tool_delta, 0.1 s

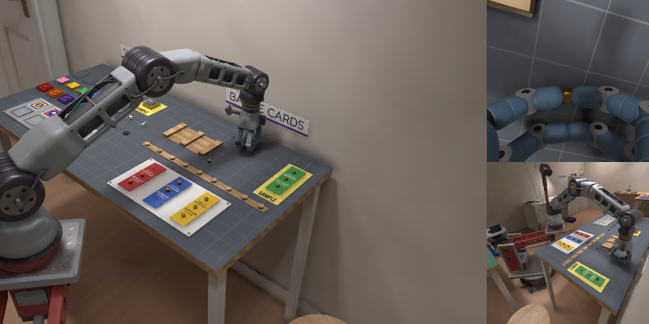R 61 853 1288, 0 100 1, 38 0 92, 6, tips 19 -11 130, 18 11 130, -18 5 129, -18 -6 129. Base. Camera 1657, 3 58 81, 100 -5 0

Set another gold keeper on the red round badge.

R510487483500500500494t500508495i500487493m500490493r500510494 B500500500
